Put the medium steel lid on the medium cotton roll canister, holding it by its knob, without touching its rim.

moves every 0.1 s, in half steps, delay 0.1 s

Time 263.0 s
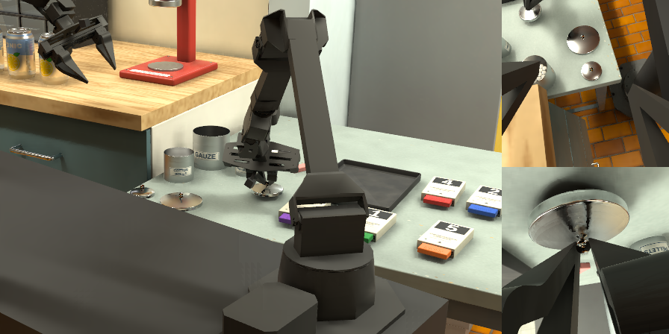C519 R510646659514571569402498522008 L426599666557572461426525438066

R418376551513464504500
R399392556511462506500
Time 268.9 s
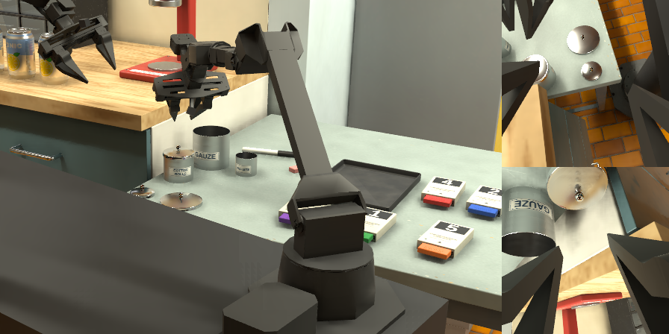C519 R467618671478577560406499467034 L426599666557572461426525438066

R503418492
R501430496510500504500
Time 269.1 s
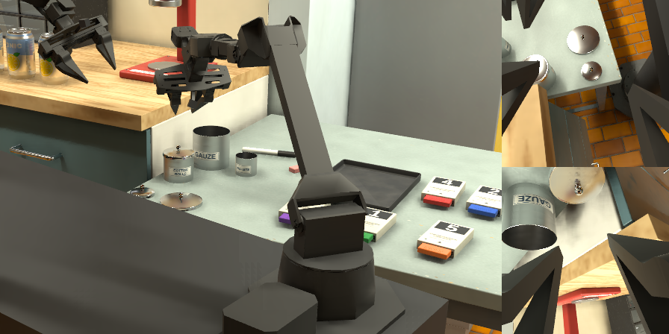C519 R467615669479577559406499467034 L426599666557572461426525438066

R500438500
hold
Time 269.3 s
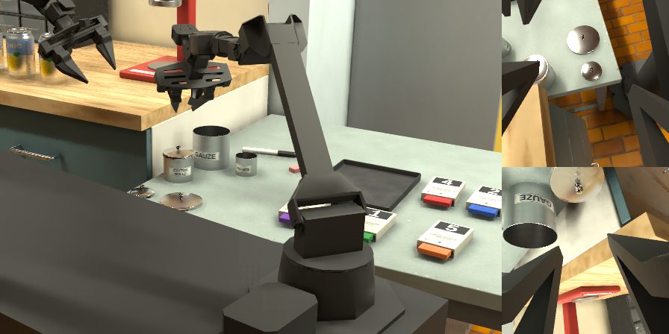C519 R468615669479578559406499467034 L426599666557572461426525438066

hold
hold
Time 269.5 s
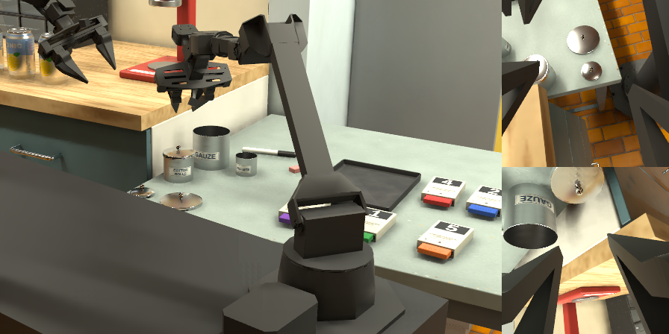C519 R468615669479578559406499467034 L426599666557572461426525438066

hold
hold
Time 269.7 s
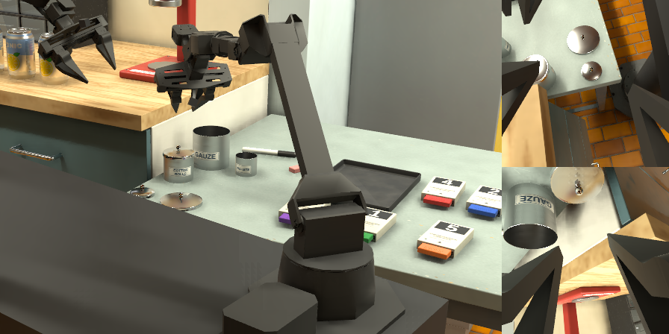C519 R468615669479578559406499467034 L426599666557572461426525438066

hold
hold
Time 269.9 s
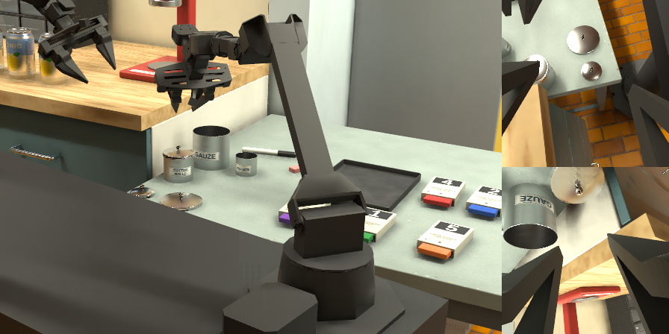C519 R468615669479578559406499467034 L426599666557572461426525438066

hold
hold
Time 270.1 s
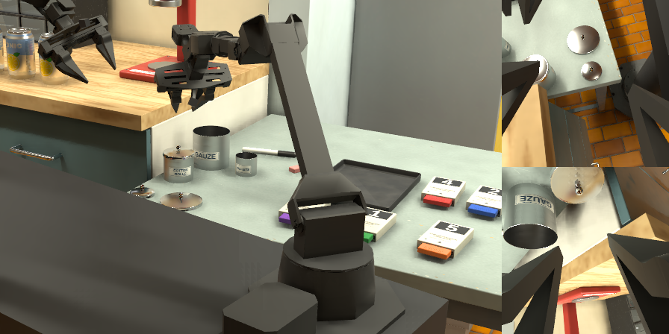C519 R468615669479578559406499467034 L426599666557572461426525438066

done
